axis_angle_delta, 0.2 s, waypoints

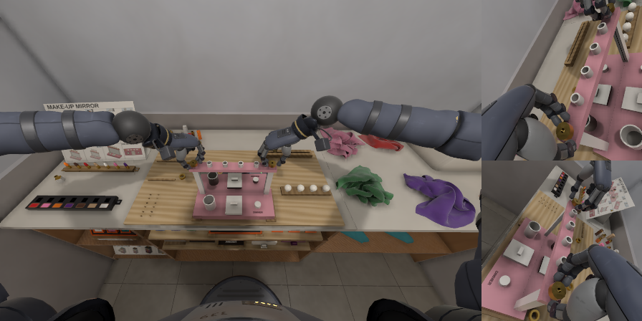R 490 -110 1045, 0 0 -100, 14 99 0, 28, tips 15 26 125, 24 68 125, 6 68 125, -10 41 65, -22 38 59. L 490 161 1043, 0 1 -100, -73 68 0, 27, tips 15 -26 124, 24 -68 126, 6 -68 125, -10 -40 66, -21 -39 60. Base. Head 0 48. Camera 129 -1 1455, 67 0 -74, 0 -100 0

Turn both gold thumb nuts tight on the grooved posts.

right position: 0.0 0.1 -0.1; rotation: 0.00 -0.02 1.00 18.8; thumb: 0.0 0.1 0.0; index: 0.0 -0.1 0.0; middle: 0.0 0.0 0.0; ring: 0.0 -0.1 0.1; little: 0.0 0.0 0.0
left position: 0.1 0.1 0.0; rotation: 0.00 0.00 1.00 19.0; gripper: 2.8; thumb: 0.0 0.0 0.0; index: 0.0 0.0 0.0; middle: 0.0 0.0 0.0; ring: 0.0 0.0 0.0; little: 0.0 0.0 0.0
